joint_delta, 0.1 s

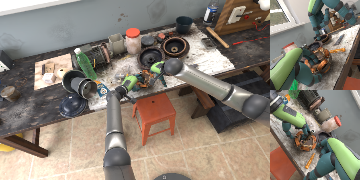R joints 47 10 -52 76 16 -72 25, 653 -25 118, 7 -18 -98, 94 34 0, 70, tips 15 -12 123, 16 101 125, 6 44 74, -10 40 66, -22 39 59. L joints 36 7 -16 43 91 -43 -77, 701 69 35, 28 -51 -81, -65 52 -55, 37, tips 15 -21 124, 24 -73 126, 6 -73 125, -10 -40 66, -21 -39 59. Camera 161 197 779, 56 -10 -82, -25 -97 -5

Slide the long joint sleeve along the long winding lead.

R490525507553506472502501t500500500i500504499m500500500r500500500l500500501 L487522488557480498556500t500500500i500500500m500500500r500500499l500500500
